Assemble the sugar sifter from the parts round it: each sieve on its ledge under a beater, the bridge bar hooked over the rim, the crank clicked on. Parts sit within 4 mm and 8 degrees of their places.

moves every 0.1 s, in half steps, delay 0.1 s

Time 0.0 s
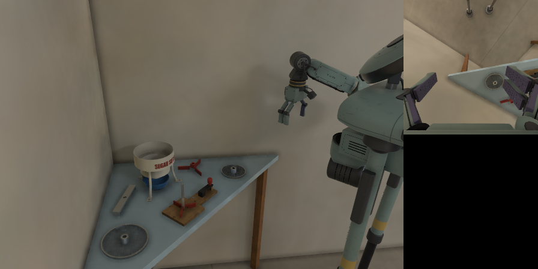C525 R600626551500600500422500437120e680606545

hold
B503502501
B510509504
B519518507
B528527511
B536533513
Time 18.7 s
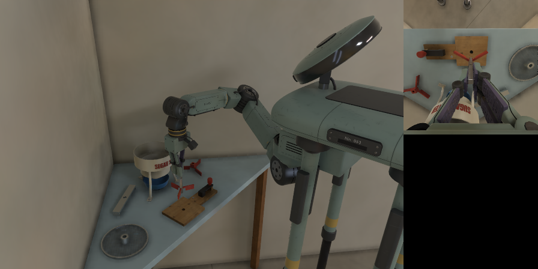C525 R480646497500600500436500423008e548601554

R470408543
R463422557
R452438570
R445456580
R443478585
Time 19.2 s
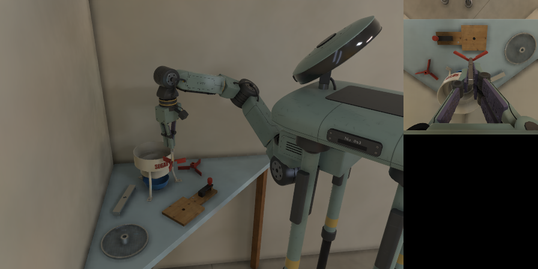C525 R472627509500600499436500423008e546596551

R440490588
R440496590
R440498588
R448502576
R458512561
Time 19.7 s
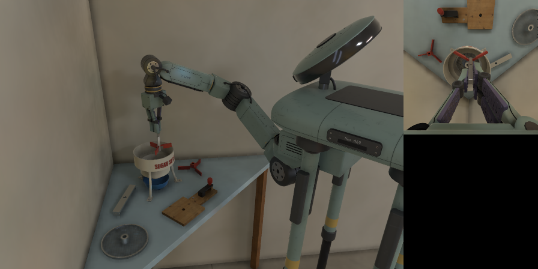C525 R457623531501600499436500423008e537598548

R474546537
R489580515
R497588503e517534530
R500568500
R501548497
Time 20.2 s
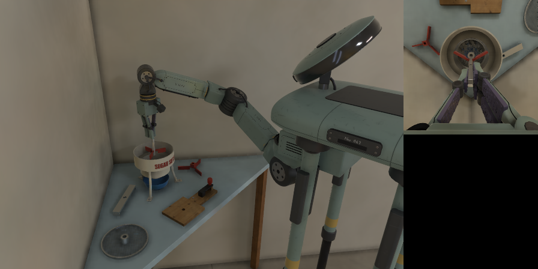C525 R451636540500600500436500423008e535605550

R499536498
R500518500
hold
hold
hold
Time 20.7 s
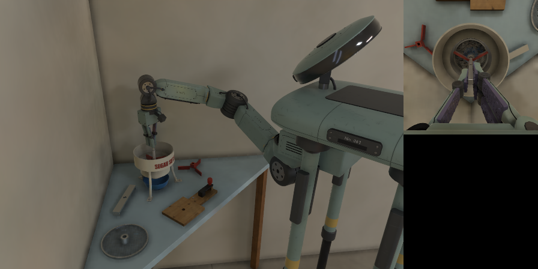C525 R451644540500600500436500423008e537608552

R500508500
R500514500
R500520500
R500520500
R500522500
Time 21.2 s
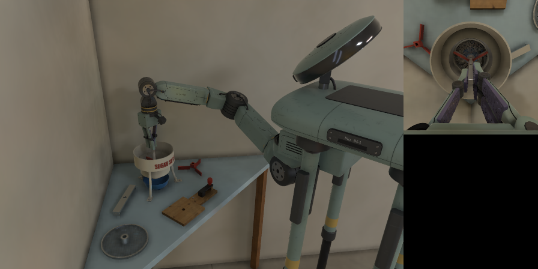C525 R451647540500600500436500423008e537609553

R500520500
R500514500
hold
hold
R499500498500500500536
hold
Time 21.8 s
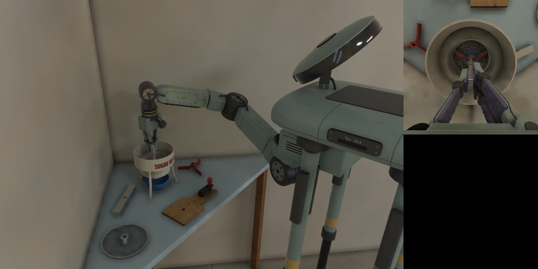C525 R451650540500600500436500423008e537611554

hold
hold
hold
hold
hold
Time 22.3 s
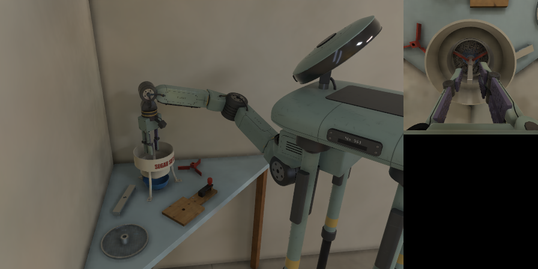C525 R451650539500600500436500423037e537611554

hold
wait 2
R500486500
R500468500
R499438498
R499420492
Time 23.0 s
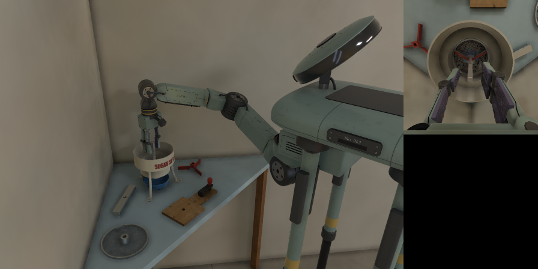C525 R451647539500600500436500423044e537610553

R493440457
R483472418
R478502396
R477514395
R480526396
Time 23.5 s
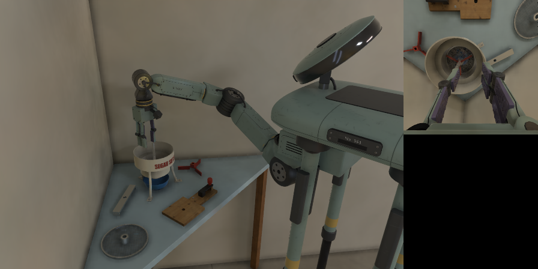C525 R448636526500600500436500423044e531604547

R480536400
R480544402
R479548405
R480550406
R481552408
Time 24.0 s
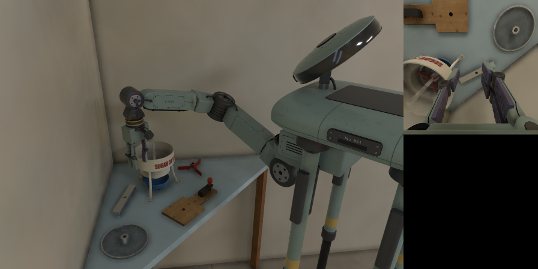C525 R443646499500600501436501423044e521606539

R482554410
R481556408
R482558410
R482558410
R482560412
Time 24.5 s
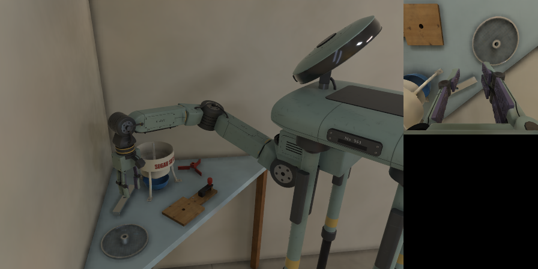C525 R439660476500600500436501423044e510612529

R483560418
R486562426
R487560443
R493548468
R497538488
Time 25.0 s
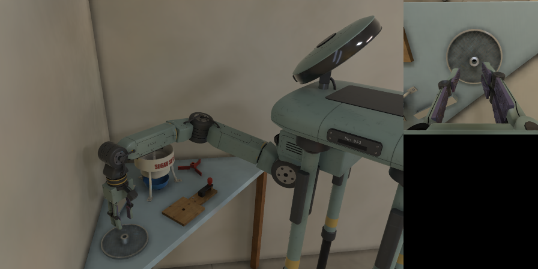C525 R435675456501600500436501423044e500619517

R501520497
R500508500
R500500500
hold
hold
hold
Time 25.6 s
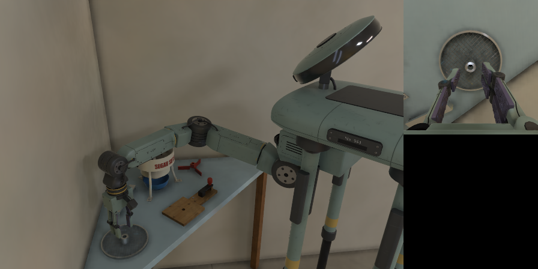C525 R435681454500600500436500423044e500622517

R500510500
R500522500
R501536502
R501540502
R502538499
R502530499
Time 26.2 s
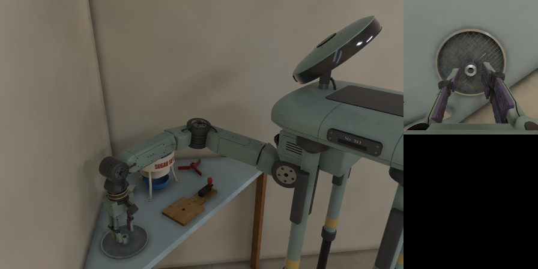C525 R435687454500600500436500423044e499625518

R500518500
R498512501
R500506500
hold
hold
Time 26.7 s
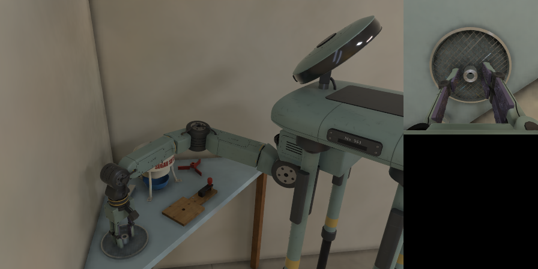C525 R435692454500600500436500423044e499627518

R500500500500500500460
R500500500500500500460
R500500500500500500460
R500500500500500500463
hold
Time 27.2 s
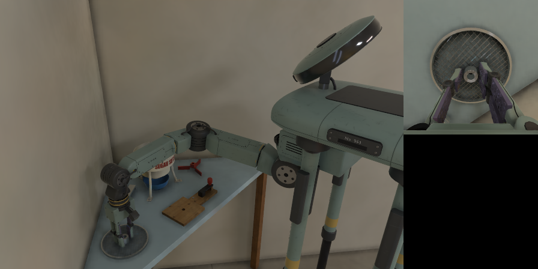C525 R435692454500600500436500423030e499627518

hold
hold
hold
hold
hold
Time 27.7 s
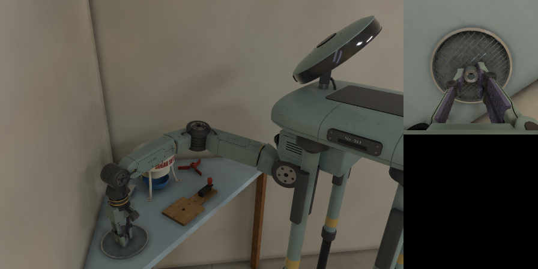C525 R435692454500600500436500423024e499627518

R500490500
R500478500
R498460501
R498448501
R500454500
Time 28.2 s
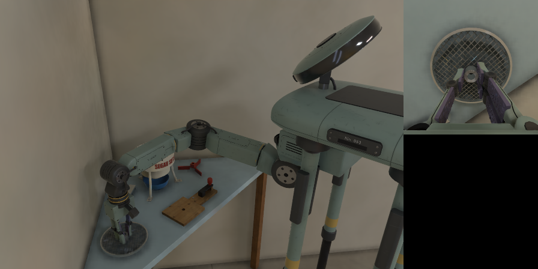C525 R435688454500600500436500423024e499625518

R502468499
R500484500
hold
hold
hold
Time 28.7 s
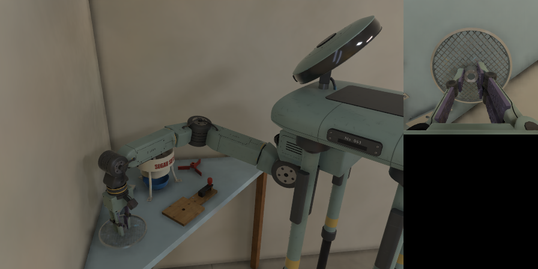C525 R435680454500600500436500423024e500622517

R502484504
R503468512
R508446534
R514434559
R517426575
R519428581
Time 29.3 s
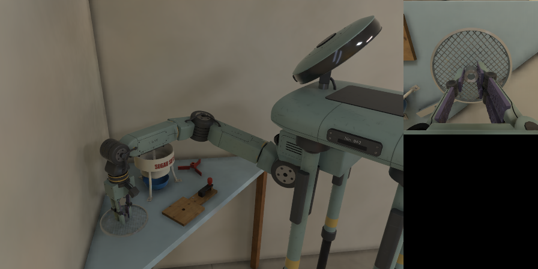C525 R436671461500600500436500423024e503617522

R518426584
R518430584
R517430586
R519432585
R519434585
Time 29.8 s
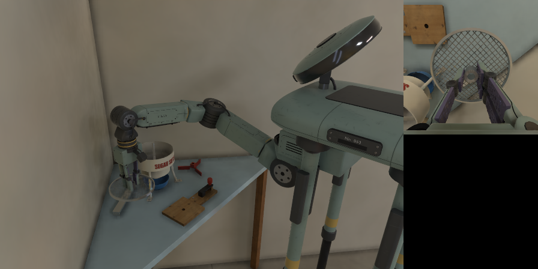C525 R441652483500600500436500423024e514609533

R520434589
R521438591
R520448594
R521462602
R523480605e540490529
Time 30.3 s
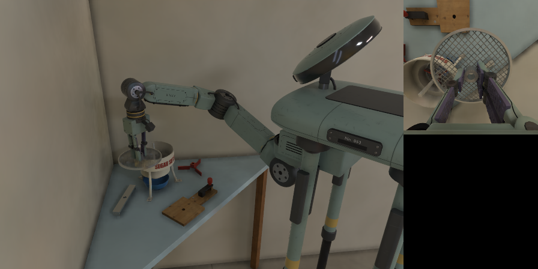C525 R445636506500600500436500423024e524603541

R523492605
R523498601
R519502585502500499500
R515504567
R510510544
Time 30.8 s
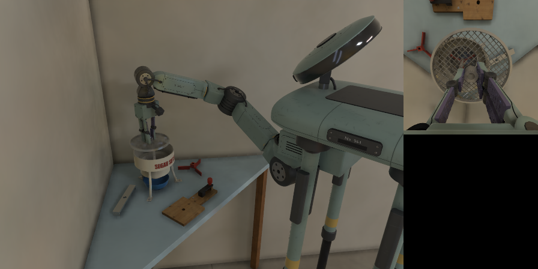C525 R451633532500600500436500423024e534603548

R506516526
R503512512
hold
hold
hold
hold
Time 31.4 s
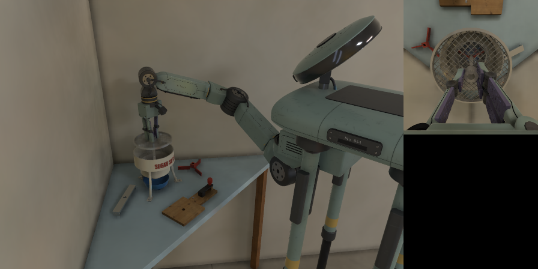C525 R452636539500600501436501423024e537604551

R500506500
R500512500
R500516500
R500516500
R500522500
R500528500
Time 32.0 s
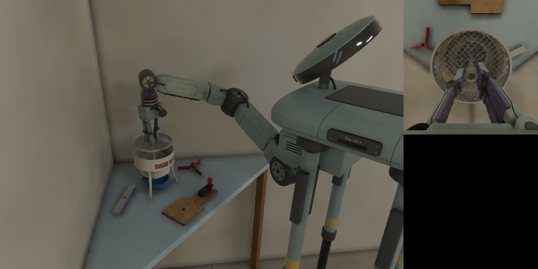C525 R452639539500600501436501423024e537606551

R500528500
R500524500
R499516498
hold
hold
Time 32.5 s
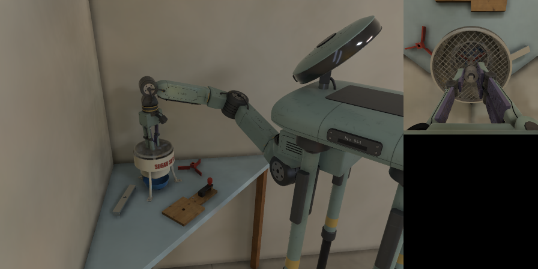C525 R452645539500600501436501423024e538609553

R500498500
hold
R500506500
R500516500
R500528500
R500536500
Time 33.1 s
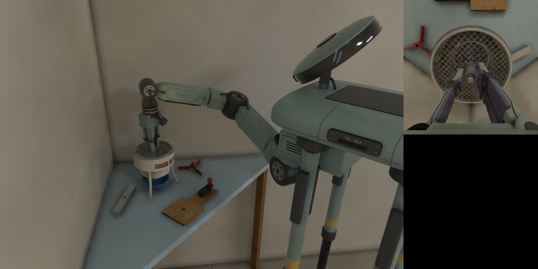C525 R452648539500600501436501423024e538610554

R500544500
R500548500
R503540501
R503526501
R500512500
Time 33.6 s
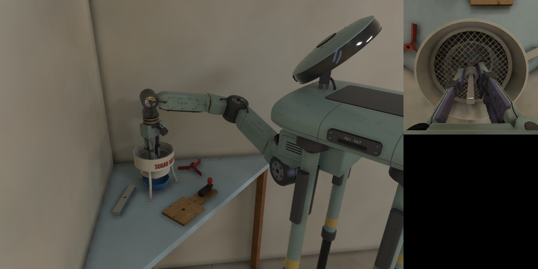C525 R452658539500600501436501423024e539615556

hold
hold
hold
R500500500500500500520
hold
hold
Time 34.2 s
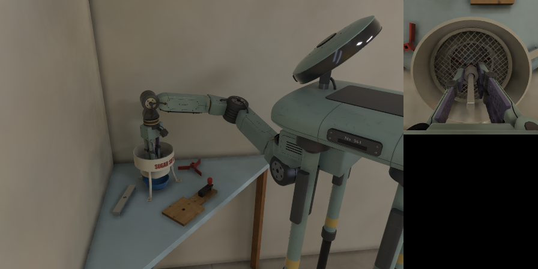C525 R452659539500600500436500423026e539616556

hold
hold
hold
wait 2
R500484500
R500464500
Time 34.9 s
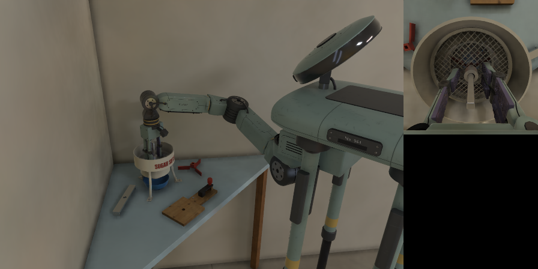C525 R452659539500600500436500423044e539616556

R500432500
R503412501
R513404510
R529420522
R554452545500498500500
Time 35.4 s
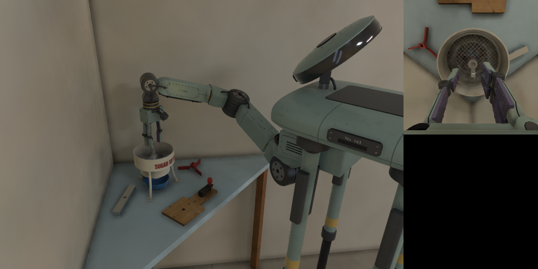C525 R454640540500600500436500423044e538608553

R576482561499494498500
R589506571499490498500
R586518570500488500500
R577542563500488500500
R569564556499488498500
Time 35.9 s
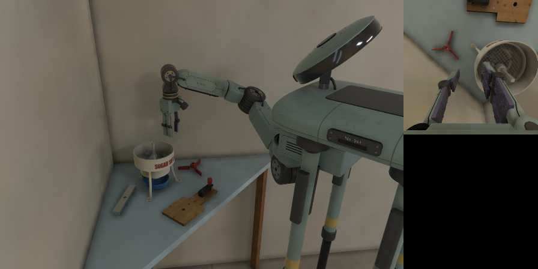C525 R473638556499600500442500419044e556607560

R559582547499488498500e575530523
R553590543500488500500e572518515
R546592537500490500500e562528513
R543596534500492500500
R536594528499494498500
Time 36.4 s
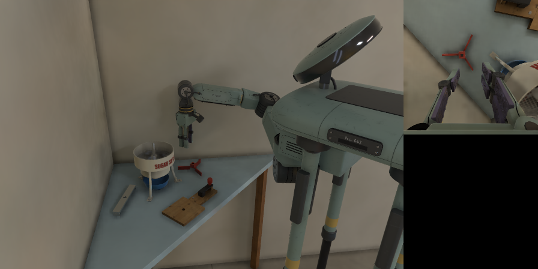C525 R487660568500600500450500413044e575615566

R529582522
R516564513
R507546506
R500524500
hold
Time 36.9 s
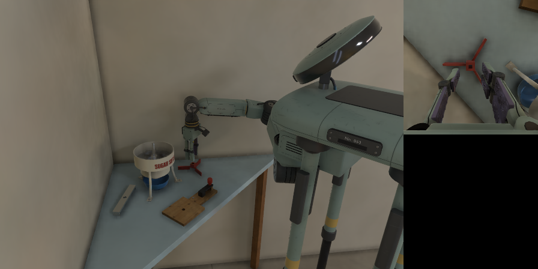C525 R492678572500600500452500412044e582626569

hold
hold
R500510500
R501522502
R501534502
R501536502
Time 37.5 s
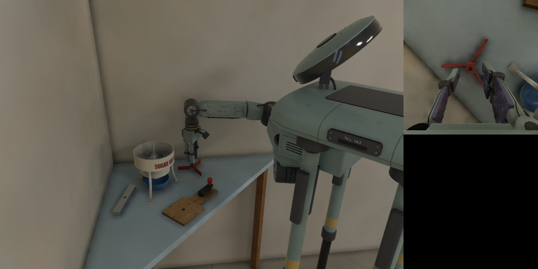C525 R492681572501600500452500412044e582627569

R500534500
R500528500
R500518500
R500512500
hold
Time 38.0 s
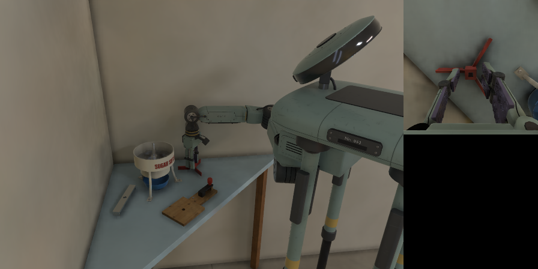C525 R492688572500600500452500412044e582630570

hold
R500500500501500502460
R500500500501500502460
R500500500500500500460
R500500500500500500461
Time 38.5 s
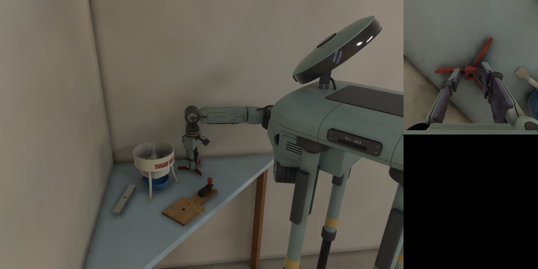C525 R492688572500600500452500412035e583631570

hold
hold
hold
hold
hold
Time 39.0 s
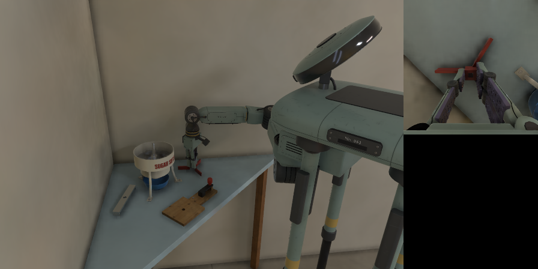C525 R492688572500600500452500412021e583631570

hold
R500490500
R500478500
R500460500
R500450500
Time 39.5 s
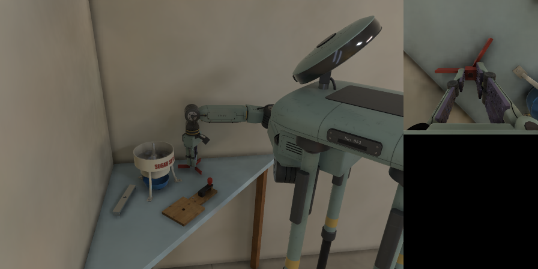C525 R492685572500600500452500412021e583630569

R500454500
R500468500
hold
R500496500
hold
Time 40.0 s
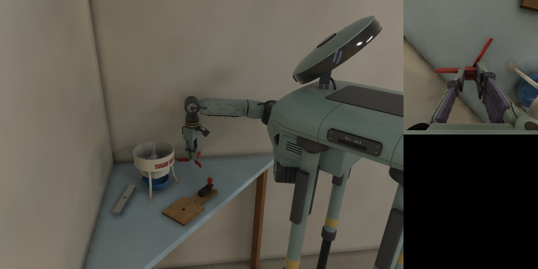C525 R492677572500600500452500412021e582625569

hold
R500486500
R497468497
R486442488500504500500
R474422479499510498500
R465408474499516498500
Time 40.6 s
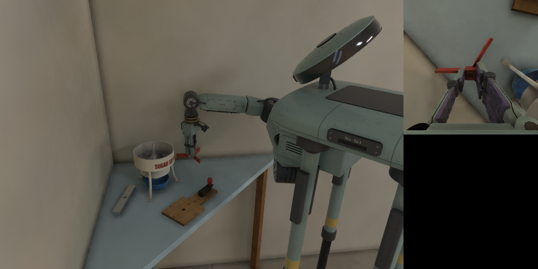C525 R491669571499600500450500413021e581622568

R462404471500518500500
R460404467500520500500
R457408464500518500500
R450418458500512500500
R441426453500506500500
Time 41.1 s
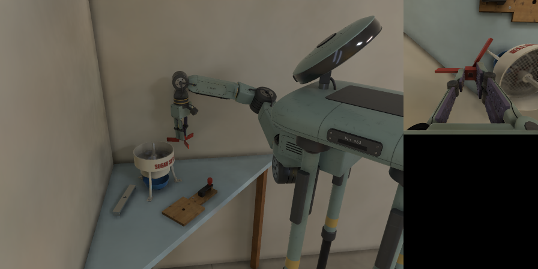C525 R480644562500600500437500422021e569609564

R433442448
R426458442
R422478438
R424492439
R434500446
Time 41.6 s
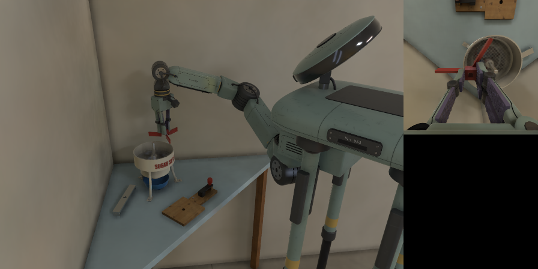C525 R462633547501600500436500423021e549601555

R447502457
R468510475
R483518485
hold
R497506499
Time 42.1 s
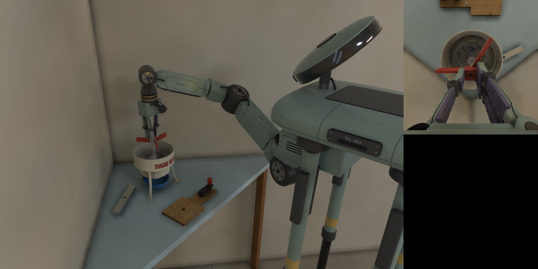C525 R452635539501600500436500423021e537602549

R500500500
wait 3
R500506500
R498514501
R498520501500502500500
R500522500
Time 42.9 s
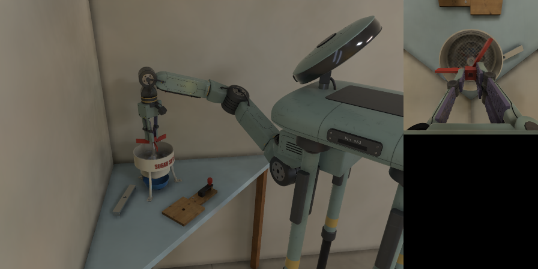C525 R452636539500600500436500423021e537603550

R500526500
R500530500
R500522500
hold
hold
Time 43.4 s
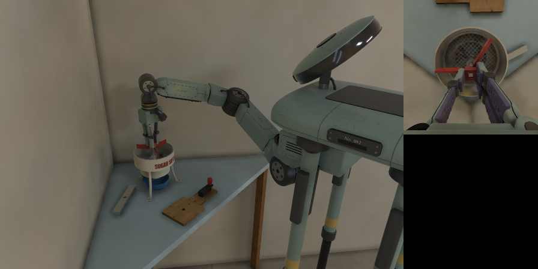C525 R452643539500600500435500424021e538605552

hold
R500512500
R500526500
R500540500
R500542500
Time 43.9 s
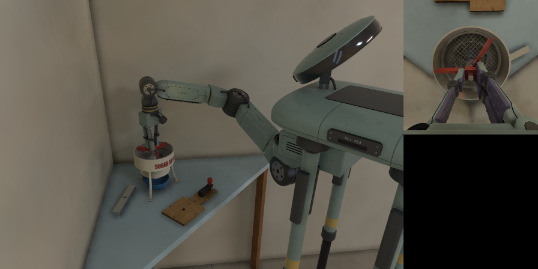C525 R452646539500600500435500424021e538607553

R500534500e508508508
R500522500
R500512500
R501506502
hold
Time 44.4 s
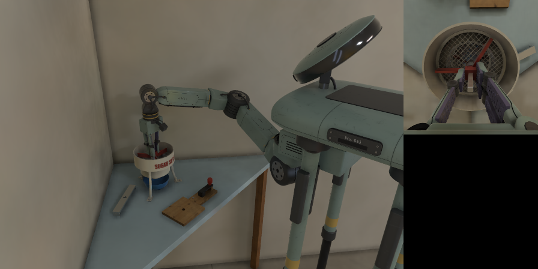C525 R452653539500600500435500424021e539609554

hold
hold
R500500500500500500523
hold
hold
hold
